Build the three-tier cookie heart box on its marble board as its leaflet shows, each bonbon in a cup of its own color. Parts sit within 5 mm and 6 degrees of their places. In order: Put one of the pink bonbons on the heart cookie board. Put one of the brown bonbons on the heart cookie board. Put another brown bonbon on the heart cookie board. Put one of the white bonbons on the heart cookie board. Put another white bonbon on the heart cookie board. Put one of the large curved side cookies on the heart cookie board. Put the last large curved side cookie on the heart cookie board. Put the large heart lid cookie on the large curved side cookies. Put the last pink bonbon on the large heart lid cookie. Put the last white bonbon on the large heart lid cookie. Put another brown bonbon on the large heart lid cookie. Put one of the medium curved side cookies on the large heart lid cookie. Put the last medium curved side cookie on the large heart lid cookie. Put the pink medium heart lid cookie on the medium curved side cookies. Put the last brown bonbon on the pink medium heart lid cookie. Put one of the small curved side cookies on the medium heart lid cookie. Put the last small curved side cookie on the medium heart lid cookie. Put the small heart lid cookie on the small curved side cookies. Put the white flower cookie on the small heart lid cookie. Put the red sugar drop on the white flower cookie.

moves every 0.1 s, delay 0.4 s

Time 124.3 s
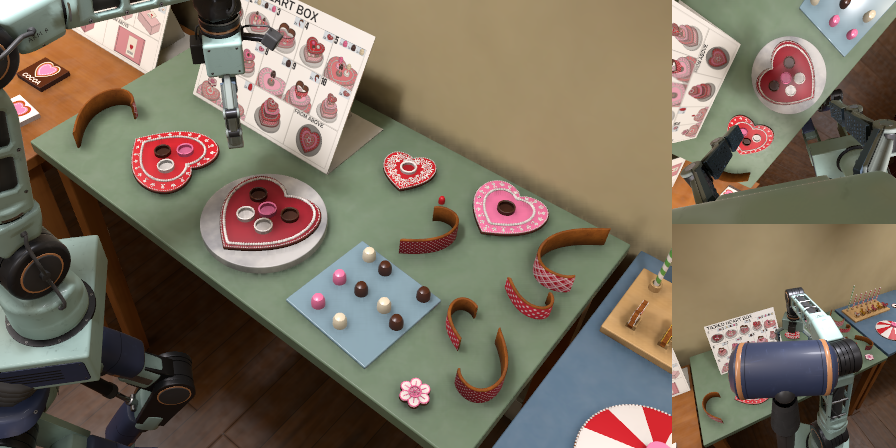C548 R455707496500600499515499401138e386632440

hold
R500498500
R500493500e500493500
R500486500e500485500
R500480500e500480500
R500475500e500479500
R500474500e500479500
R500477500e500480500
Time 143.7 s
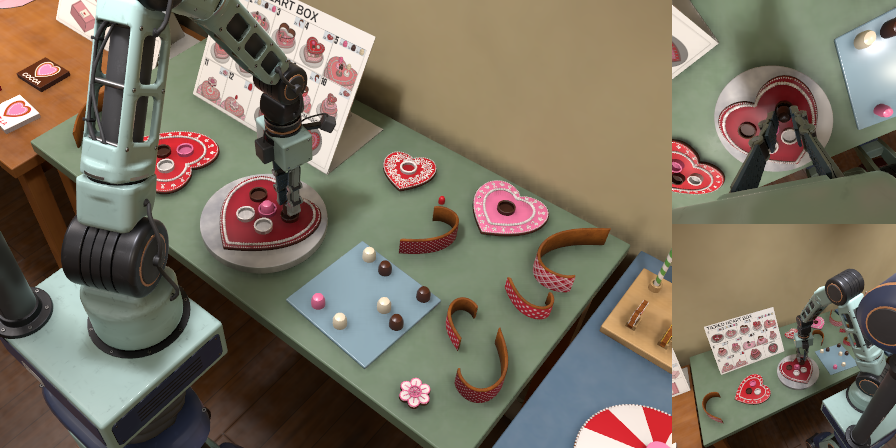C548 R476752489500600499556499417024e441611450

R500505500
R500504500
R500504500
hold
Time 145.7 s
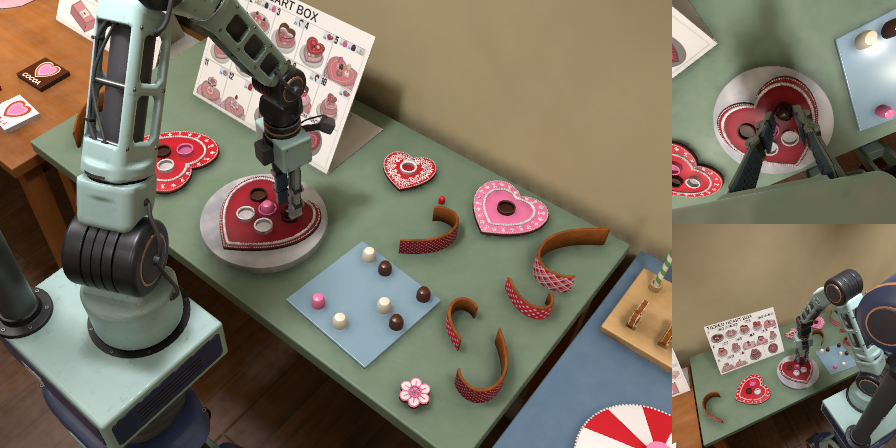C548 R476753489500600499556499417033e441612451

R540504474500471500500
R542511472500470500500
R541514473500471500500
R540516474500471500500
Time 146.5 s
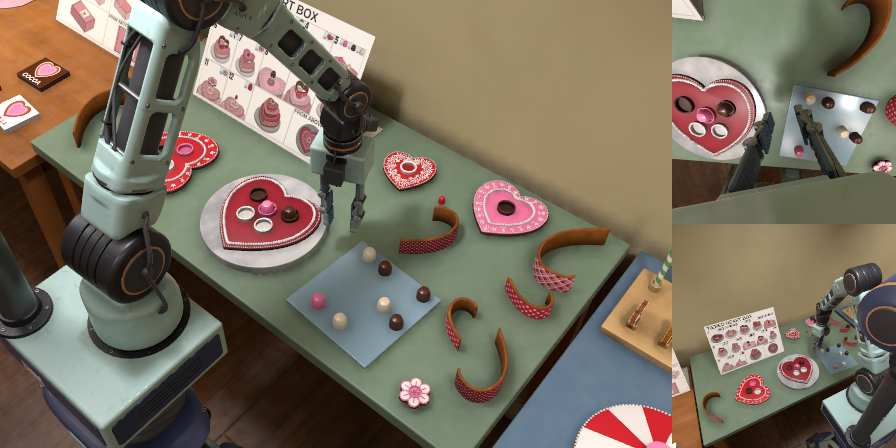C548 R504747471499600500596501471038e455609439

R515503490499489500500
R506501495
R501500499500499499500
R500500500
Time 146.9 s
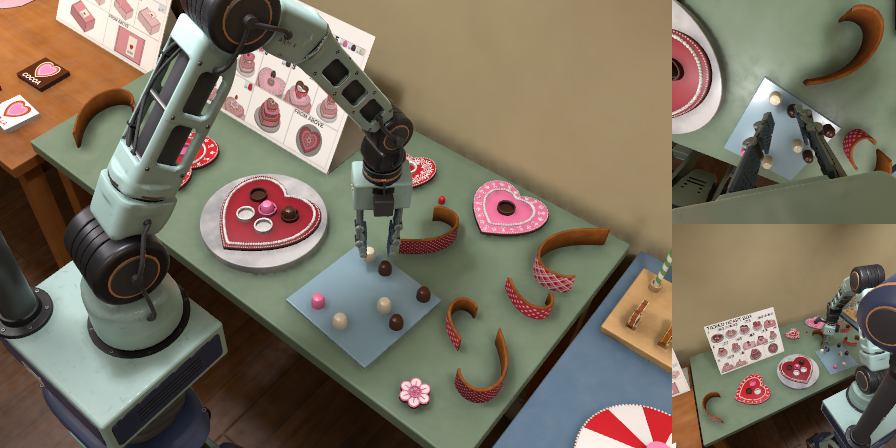C548 R519754461499600499600501508038e469614435

hold
R500501500
R500504500
R500508500
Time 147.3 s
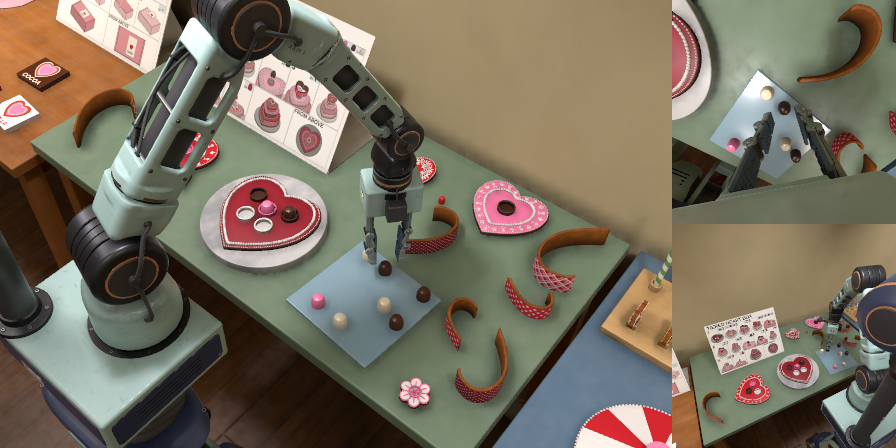C548 R521754459499600499599501515038e472616434

R500512501
R500513501
R500512500
R500508500
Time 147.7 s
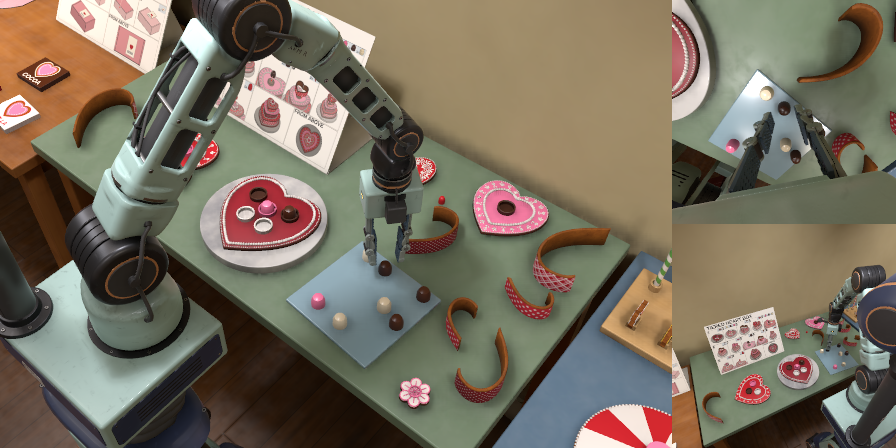C548 R521755459500600499599501515038e472616434

R500505500
hold
R500501500
R500500500500500500486
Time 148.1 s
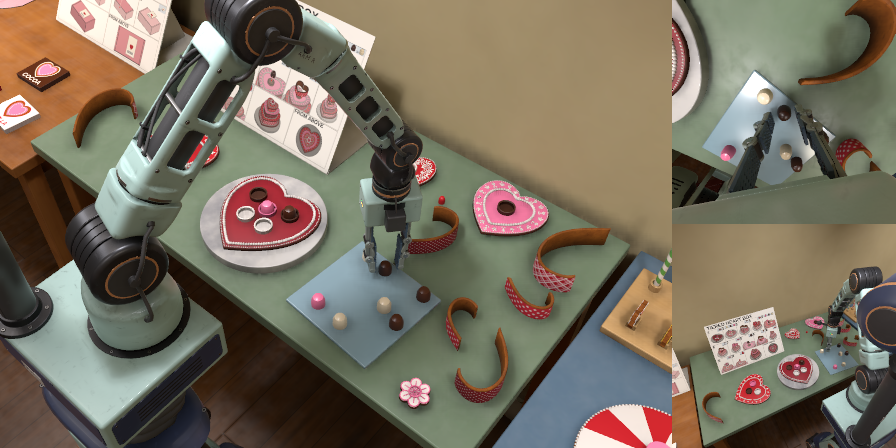C548 R521761459499600499599501515038e475619436

hold
hold
hold
hold
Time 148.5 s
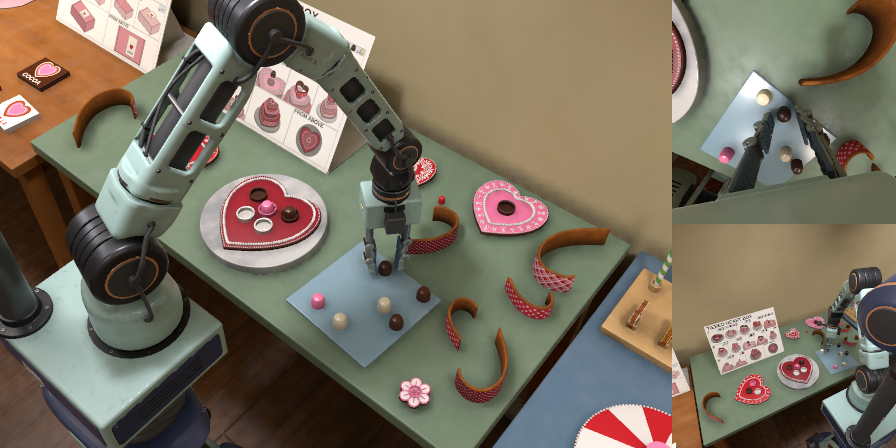C548 R521762459500600499599501515038e476619436

hold
R499494500
R497486502
R488478509
R478473516500501500500
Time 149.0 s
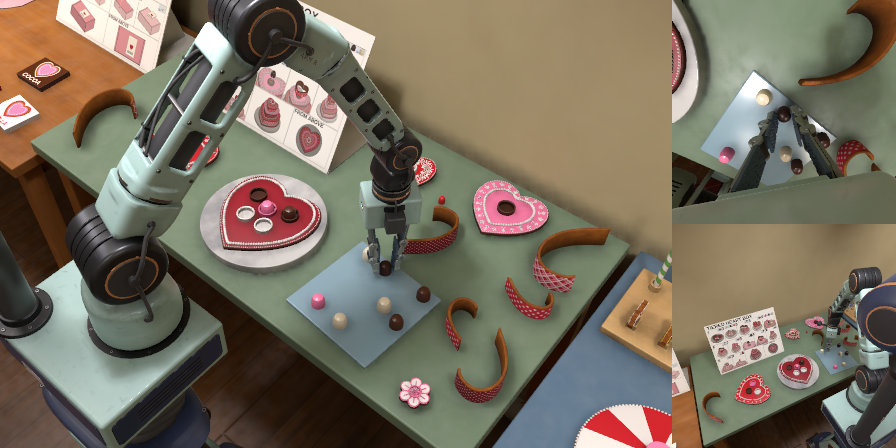C548 R521761459499600499599501515025e476619436

R468474523
R462479527500502500500
R458484530
R457488531500502500500
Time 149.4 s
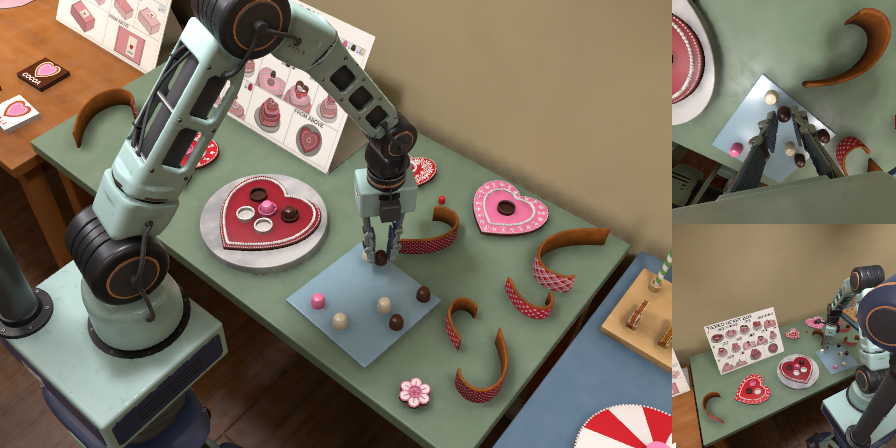C548 R519756461500600499599501515025e472616435

R457492532
R456494532500502501500
R456497532500502501500
R456500532500502501500e481501514
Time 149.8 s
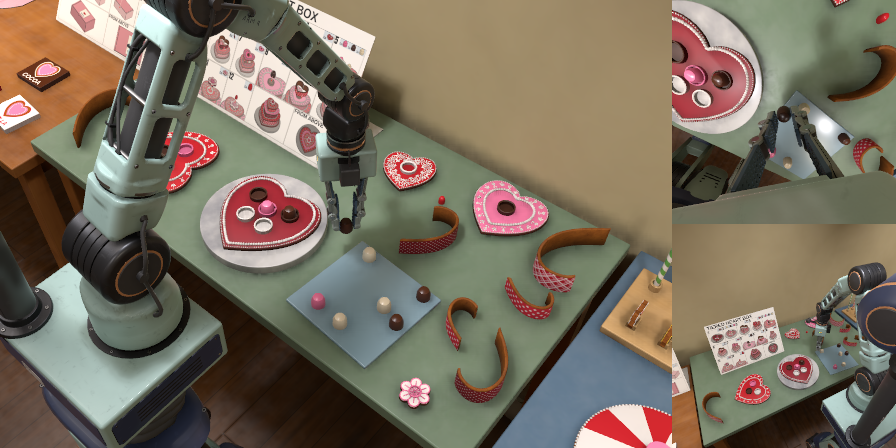C548 R501746474501600499599500512025e458609436

R457503532
R458507531500501500500
R462512528500502500500
R468516524
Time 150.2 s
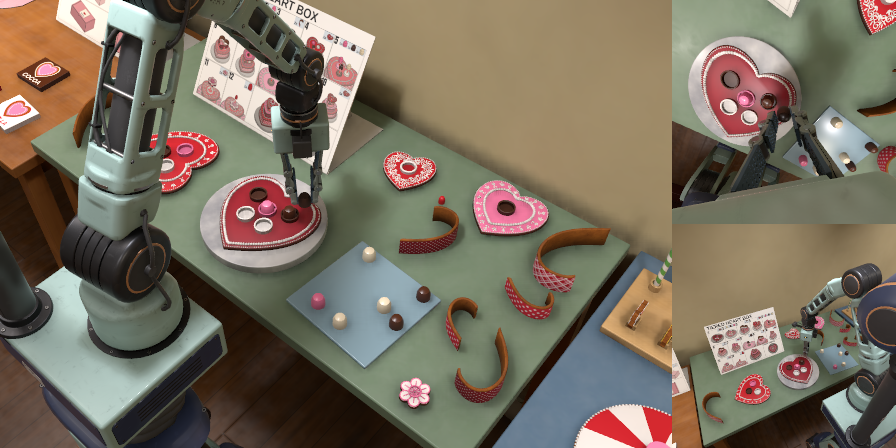C548 R482743488500600499600500509025e449608439

R480517515
R490514507
R498507502
R500502500
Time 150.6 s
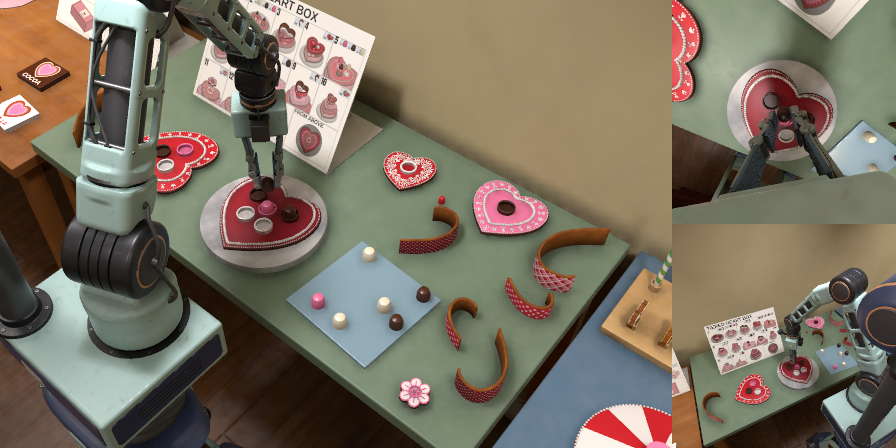C548 R466746499501600498600499507025e442610447

hold
hold
hold
R500502500
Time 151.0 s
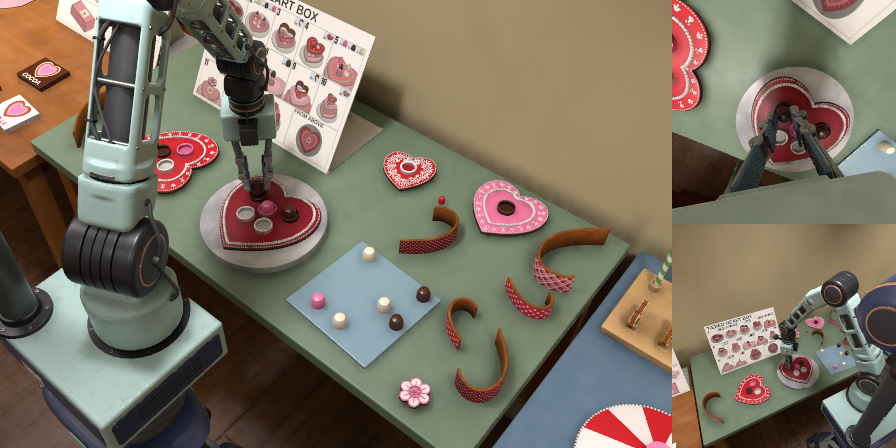C548 R460752504501600498600500507025e441613453

R501504499
R501504499500500501500
R500504500
R500504500
R500505500
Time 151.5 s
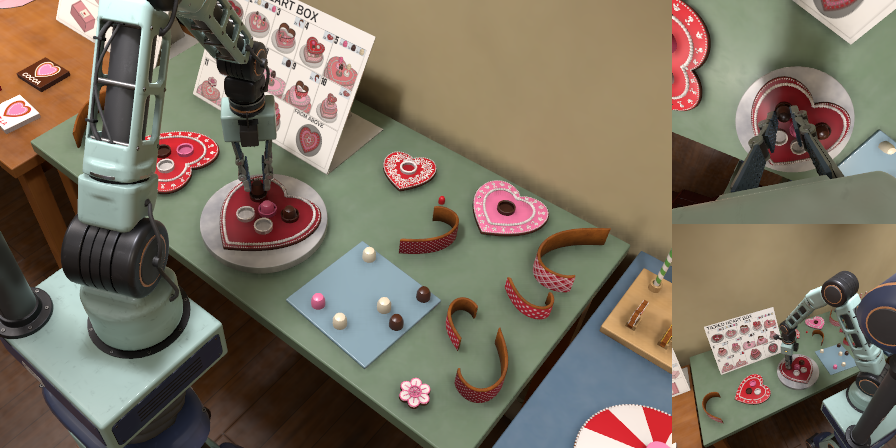C548 R460753503500600499600500507025e441613453

R500505500
R500504500
R500502500
R500501500500500500508
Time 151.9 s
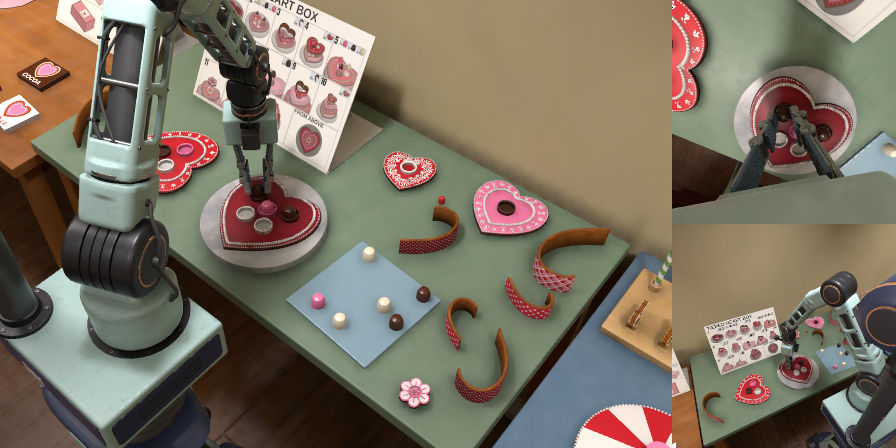C548 R460755503499600499600501507025e442614454

R500501500
hold
hold
hold
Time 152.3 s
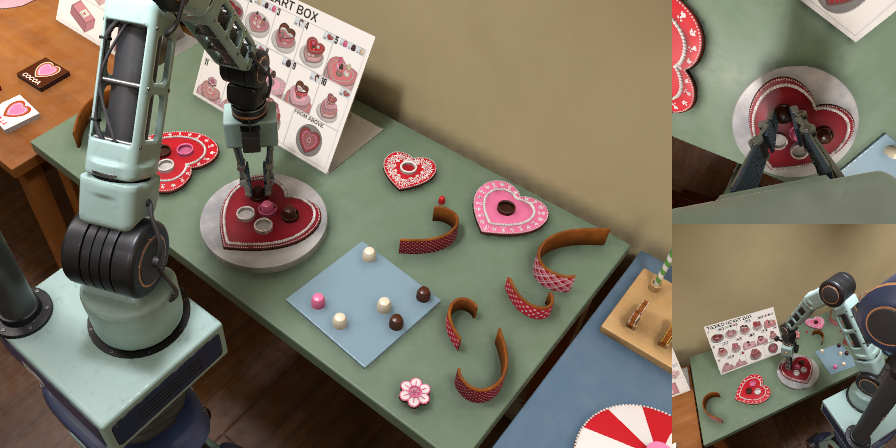C548 R460756503499600499600501507025e442615455

hold
R500495500
R501489500
R504480497500501500500
R510474493500503500505
R519476487500505500500
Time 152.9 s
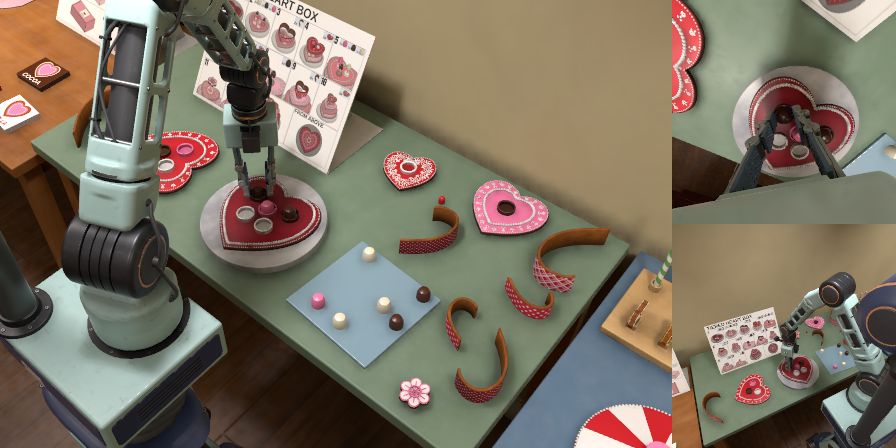C548 R460756503499600499600501507032e442615455

R529483481500507500500
R536492476500508500500
R540500473500509500500
R540506473500510500500
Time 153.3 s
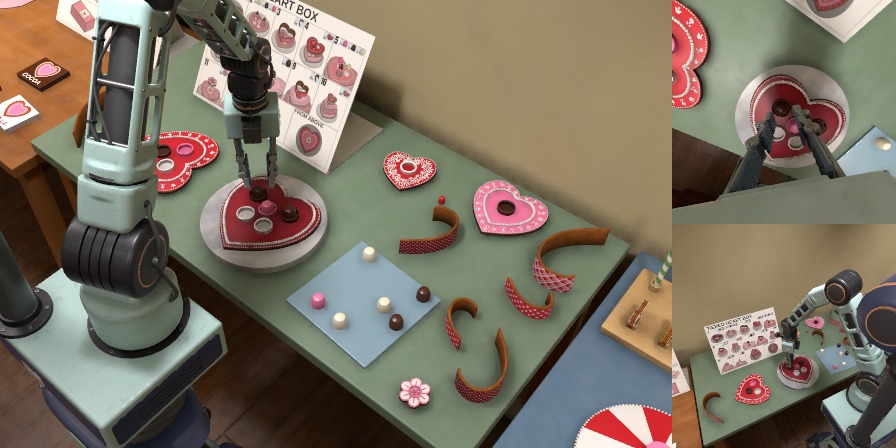C548 R462748502500600499600500505033e441611449

R541509473500510500500
R541511473500509499500
R540512473499509499500
R540513474499509499500
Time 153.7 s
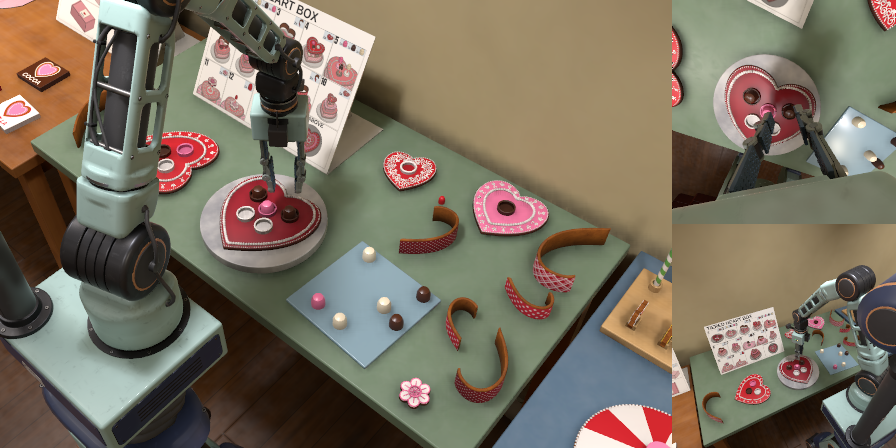C548 R477744492499600499600501493038e446608443

R539513475500509499500
R536511476500509500500
R531509479500508500500
R522505485500505499500
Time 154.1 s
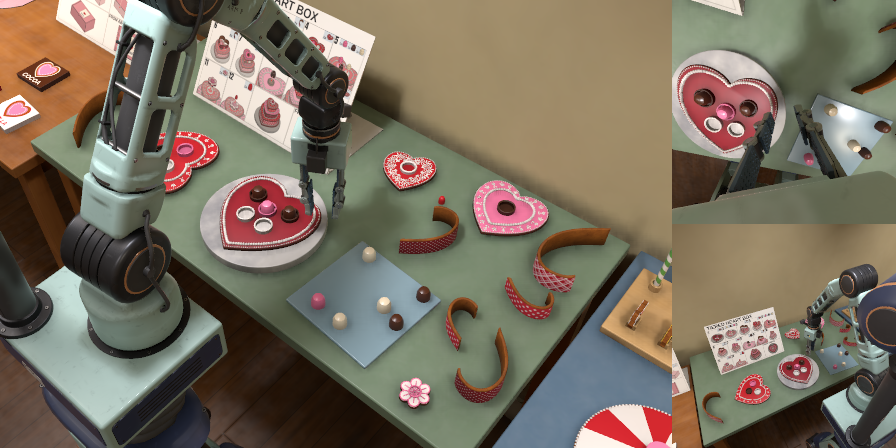C548 R493748481499600499598501480038e454611442

R513502491500503499500
R506500496
hold
hold
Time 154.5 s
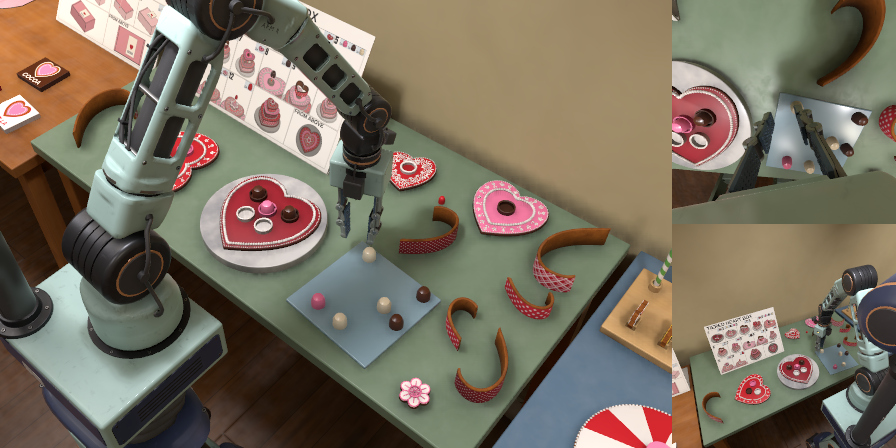C548 R511753470499600499594501466038e464615441

hold
R500505500
R500509500
R500512500
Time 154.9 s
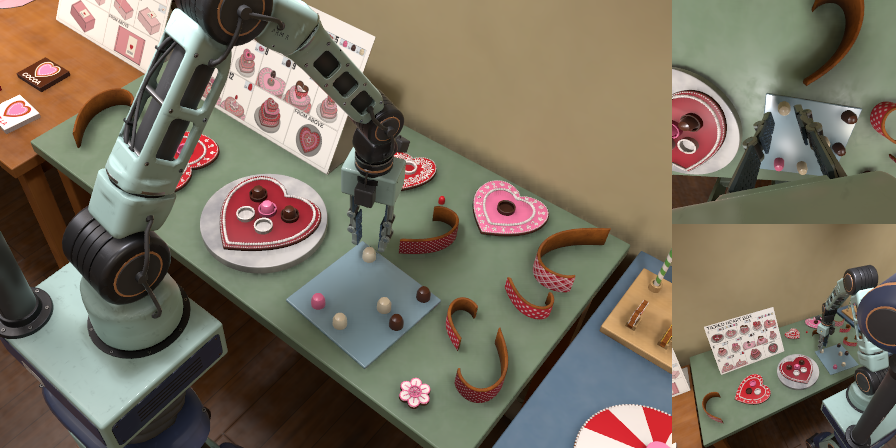C548 R514754467499600499593500463038e466615440

R500513500
R500512500e503506507
R500509500e502504506
R500505500
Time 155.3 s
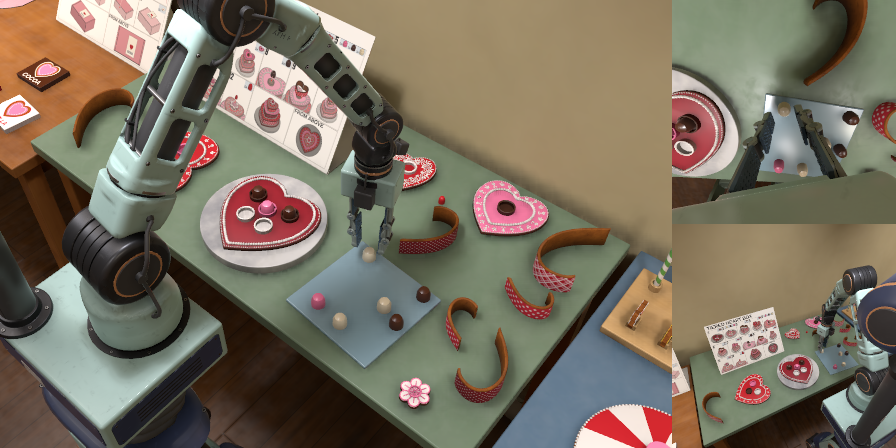C548 R514756467500600499593500463038e467616441

hold
R500501500
R500500500500500500486
hold
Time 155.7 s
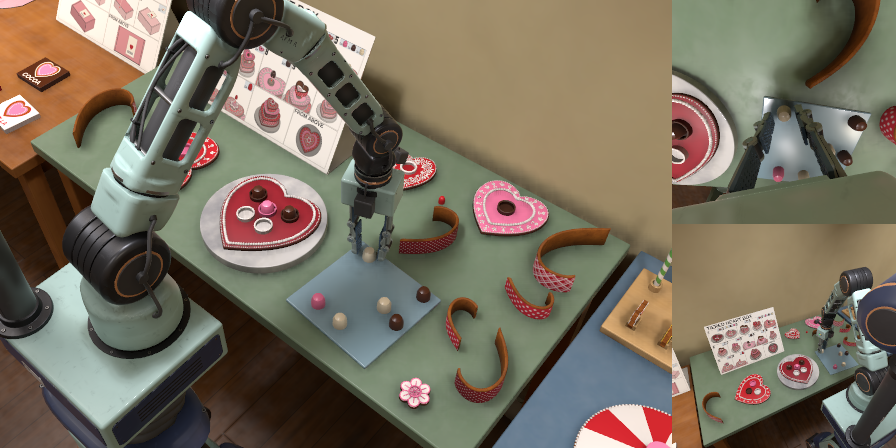C548 R514761467500600499593500463038e469619443

R500500500
hold
hold
hold
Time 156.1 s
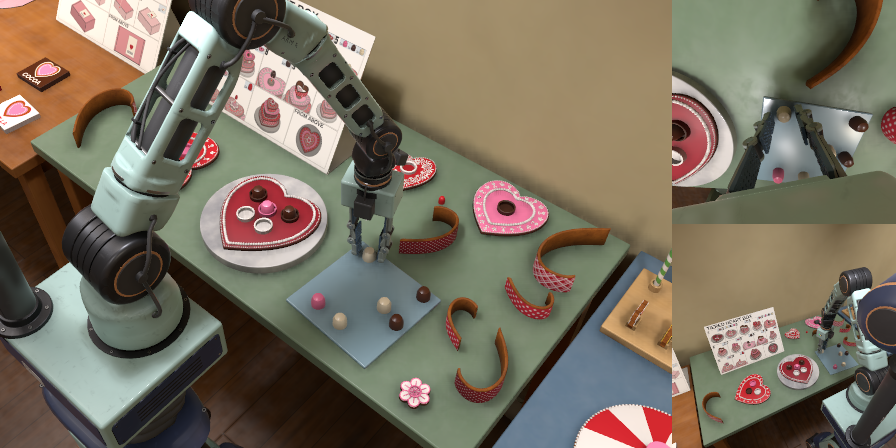C548 R514762467500600499593500463036e470619444

R498495500
R494489501
R483485505500501500500
R471483509
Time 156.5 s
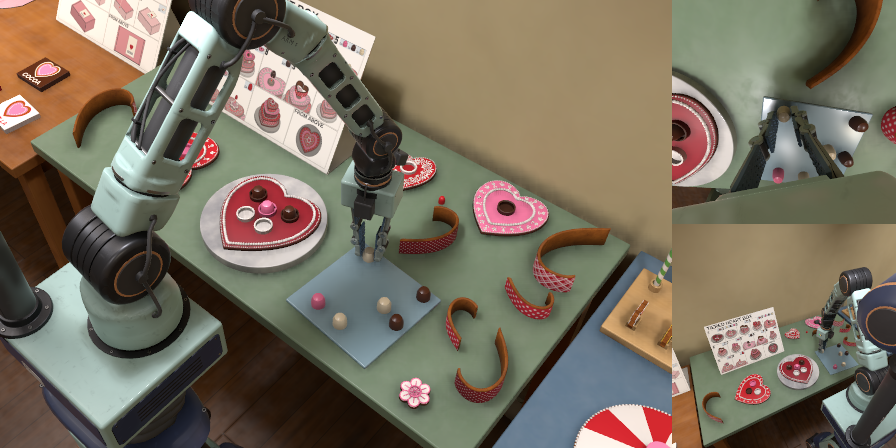C548 R514762467500600499593500463024e470619444

R461484512500502500500
R455486514500502500500
R452489514500502500500
R451491514499503500500
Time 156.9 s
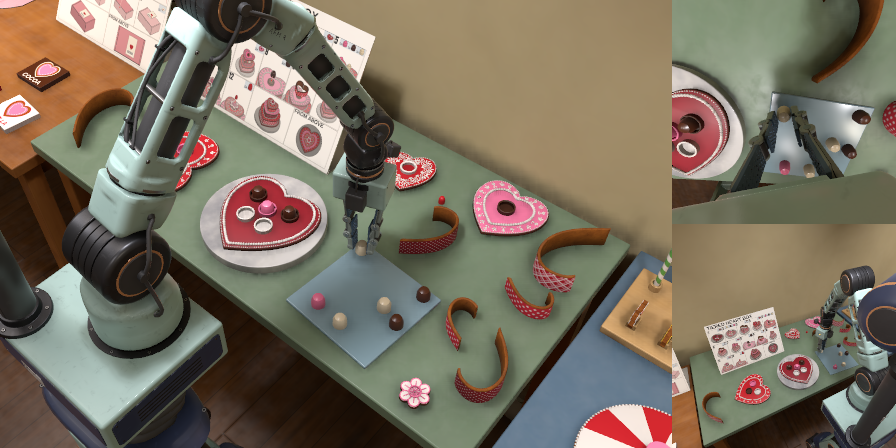C548 R509757469500600499593500462024e466616443

R451493515499503501500
R452496515500502501500
R456500513500502501500
R462503511
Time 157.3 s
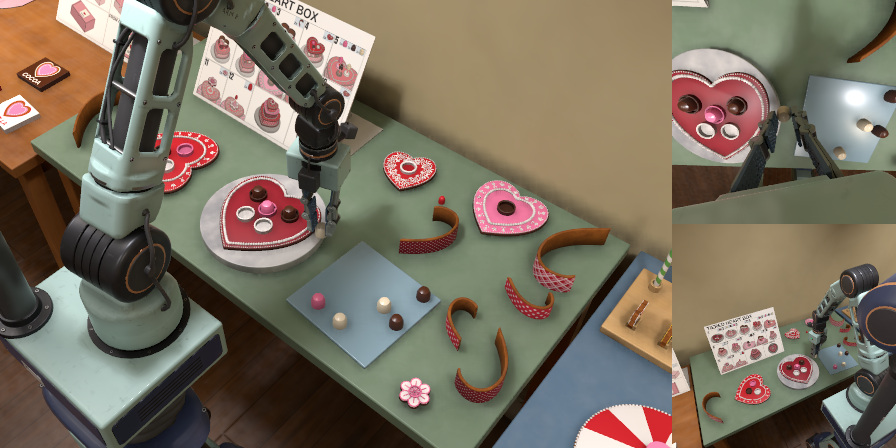C548 R489751474501600499591499460024e452609441

R475506508500501501500
R487507504
R495505501
hold
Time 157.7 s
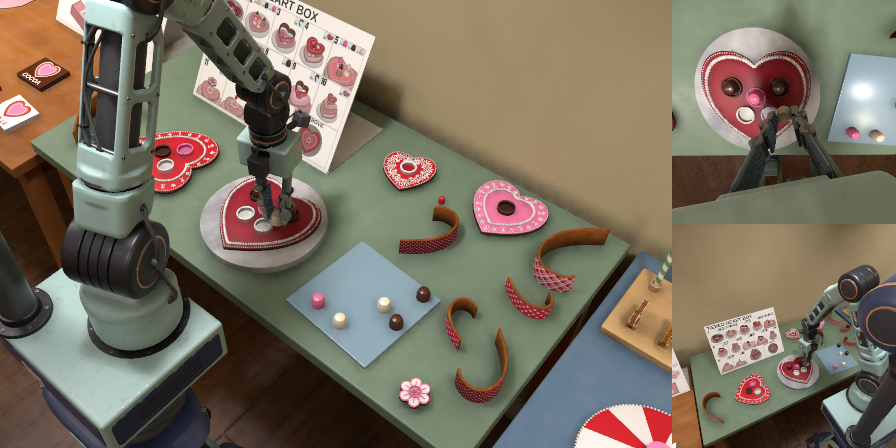C548 R469750481501600499590499456024e441606441

R500500500
hold
hold
R500502500
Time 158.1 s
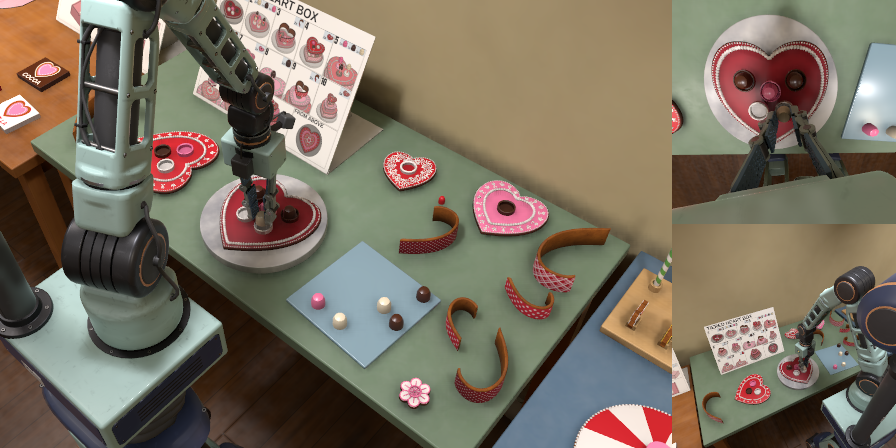C548 R464752482500600499590499456024e439607443

R500504500
R500504500
R500504500
R500504500
R501505500
